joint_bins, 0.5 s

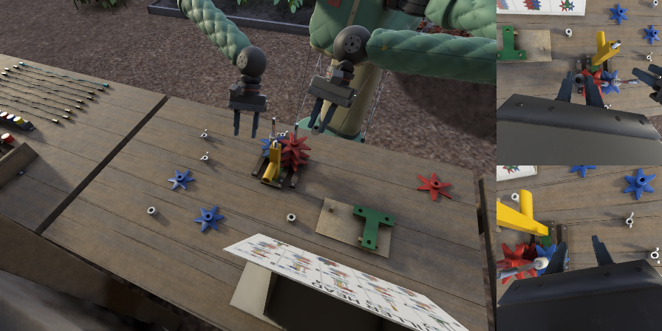R joints 97 25 -103 107 -118 59 -118, 797 97 115, 48 28 -83, 50 -86 0, 47. L joints 99 64 -95 131 61 -80 76, 699 286 195, 55 6 -83, 12 -99 0, 23. Torso joints 592. Camera 1178 544 698, -40 -47 -79, -71 70 -6

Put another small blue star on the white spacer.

119 122 126 81 126 130 139 108 131 107 131 124 132 118 142 0 128
